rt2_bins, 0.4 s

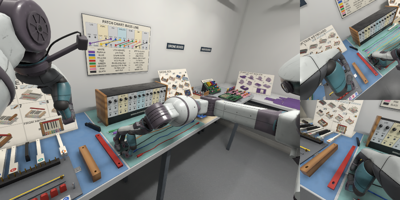R 651 210 -1, -6 33 -94, 100 8 -4, 8, tips 24 38 133, 26 78 135, 9 54 93. L 623 387 235, -23 -13 -96, -96 16 21, 5, tips 24 -39 132, 27 -74 134, 8 -54 91. Base. Camera 226 441 450, 70 -62 -36, -64 -76 7

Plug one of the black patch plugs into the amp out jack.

0 128 128 136 128 128 128 238 128 128 128 128 128 128 128 128 128 128 128 128 128 128 128 237 128 129 129 128 125 129 128 128 130 128 128 128
